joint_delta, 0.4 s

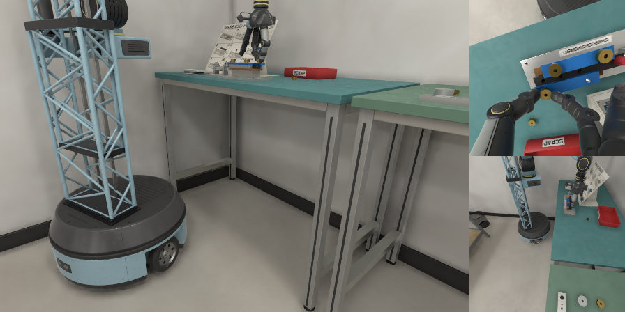R joints 86 33 35 108 -26 46 -88, 382 -535 950, 0 0 -100, 63 78 0, 19, tips 0 -25 179, 30 123 159, 0 18 178, -30 126 156. Torso joints 480. Base. Camera -735 -1065 951, 81 47 -35, 50 -86 1

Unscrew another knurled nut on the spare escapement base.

R579534608504411525138484t500509493i500504496m500498500r500499501 B500500500
